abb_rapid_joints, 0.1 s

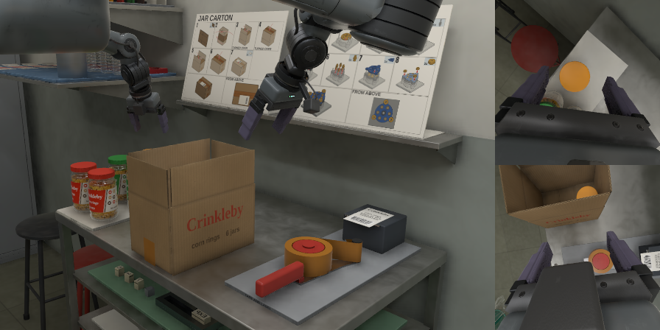R joints 62 51 -68 110 -68 0 58, 455 -129 330, 5 53 -85, 100 -10 0, 94. L joints 70 50 -87 61 -52 -19 -60, 646 485 229, 39 17 -91, 41 -91 0, 90. Torso joints 662. Base. Camera -354 -757 525, 74 62 -26, 64 -77 1
T_ROB_R: MoveAbsJ [62.1,51.4,-68.0,110.1,-67.7,0.5,57.8], vmax, fine, tool0;
T_ROB_R: g_MoveTo 94.0;
T_ROB_L: MoveAbsJ [70.0,50.1,-86.6,61.4,-51.6,-18.7,-60.0], vmax, fine, tool0;
T_ROB_L: g_MoveTo 90.1;
Set_torso [662.2];
Set_base [0.0,0.0,0.0];

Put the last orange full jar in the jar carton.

T_ROB_R: MoveAbsJ [62.1,51.5,-68.0,110.2,-67.7,0.5,57.8], vmax, fine, tool0;
T_ROB_L: MoveAbsJ [68.5,49.2,-87.0,60.0,-49.6,-18.4,-60.5], vmax, fine, tool0;
Set_base [0.0,-0.2,0.0];
